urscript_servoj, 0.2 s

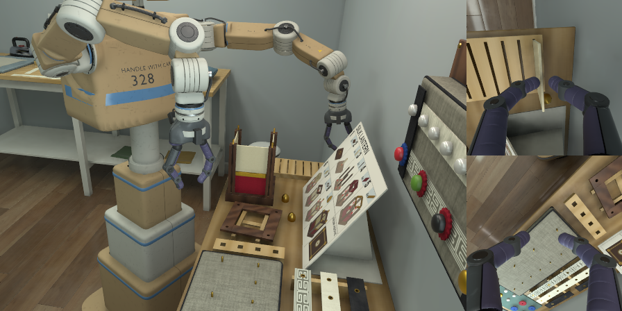R joints 120 13 -131 72 -67 38 73, 481 -236 252, -1 0 -100, 29 96 0, 36, tips 0 -26 146, 0 26 146. L joints 97 33 -126 50 -62 15 -38, 520 469 117, 13 13 -98, 85 49 18, 10, tips 0 14 146, 0 -13 147. Torso joints 599. Base. Camera 1013 -745 668, -57 70 -43, 77 64 3
servoj([2.0981, 0.2294, -2.2873, 1.2608, -1.1656, 0.6574, 1.2718]) # right
rq_move(183) # right
set_thumb([0.000, -0.026, 0.146]) # right
set_index([0.000, 0.026, 0.146]) # right
servoj([1.6874, 0.5802, -2.2057, 0.8802, -1.0876, 0.2532, -0.6587]) # left
rq_move(235) # left
set_thumb([0.000, 0.014, 0.146]) # left
set_index([0.000, -0.013, 0.147]) # left
set_torso([0.599])
set_base([0.000, 0.000, 0.0000])

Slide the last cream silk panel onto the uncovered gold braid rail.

set_thumb([0.000, -0.027, 0.146]) # right
servoj([1.6896, 0.5761, -2.2035, 0.8825, -1.0913, 0.2522, -0.6550]) # left
rq_move(234) # left
set_base([0.000, 0.000, 0.0002])
